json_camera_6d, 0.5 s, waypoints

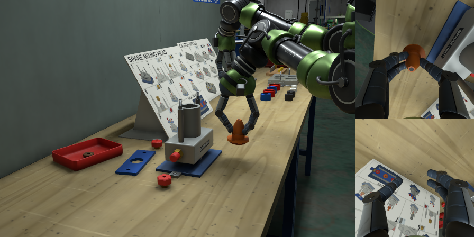R 166 -150 1255, 3 97 26, 30 24 -92, 51, tips 0 -35 146, 12 33 147, -12 33 147. L 155 23 939, 4 96 27, -99 0 15, 19, tips 0 16 145, 12 -20 147, -12 -20 146. Base. Camera 365, -3 -96 -26
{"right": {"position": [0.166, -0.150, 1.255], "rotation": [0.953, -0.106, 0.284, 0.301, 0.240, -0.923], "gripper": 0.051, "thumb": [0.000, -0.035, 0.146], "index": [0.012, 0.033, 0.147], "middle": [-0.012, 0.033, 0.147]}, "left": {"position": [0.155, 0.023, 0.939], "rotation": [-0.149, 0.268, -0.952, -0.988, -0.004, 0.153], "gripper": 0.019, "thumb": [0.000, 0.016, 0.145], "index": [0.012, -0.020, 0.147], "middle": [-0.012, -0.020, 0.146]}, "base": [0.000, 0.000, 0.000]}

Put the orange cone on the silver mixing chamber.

{"right": {"position": [0.166, -0.150, 1.255], "rotation": [0.953, -0.106, 0.283, 0.301, 0.240, -0.923], "gripper": 0.051, "thumb": [0.000, -0.035, 0.146], "index": [0.012, 0.034, 0.147], "middle": [-0.012, 0.033, 0.147]}, "left": {"position": [0.066, -0.102, 0.887], "rotation": [-0.149, 0.265, -0.953, -0.988, -0.004, 0.154], "gripper": 0.004, "thumb": [0.000, 0.007, 0.141], "index": [0.012, -0.013, 0.144], "middle": [-0.012, -0.012, 0.144]}, "base": [0.000, 0.000, 0.000]}
